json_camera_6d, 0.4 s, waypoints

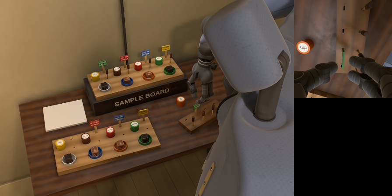R 235 -5 1742, -8 80 60, 58 52 -62, 20, tips 0 -22 177, 15 20 178, -15 21 178. Base. Camera 1298, -4 -75 -66
{"arm": {"position": [0.235, -0.005, 1.742], "rotation": [0.809, -0.297, 0.507, 0.582, 0.524, -0.622], "gripper": 0.020, "thumb": [0.000, -0.022, 0.177], "index": [0.015, 0.020, 0.178], "middle": [-0.015, 0.021, 0.178]}, "base": [0.000, 0.000, 0.000]}

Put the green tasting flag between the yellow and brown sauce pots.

{"arm": {"position": [0.234, 0.026, 1.769], "rotation": [0.798, -0.308, 0.518, 0.597, 0.523, -0.609], "gripper": 0.020, "thumb": [0.000, -0.022, 0.177], "index": [0.015, 0.021, 0.178], "middle": [-0.015, 0.020, 0.178]}, "base": [0.000, 0.000, 0.000]}
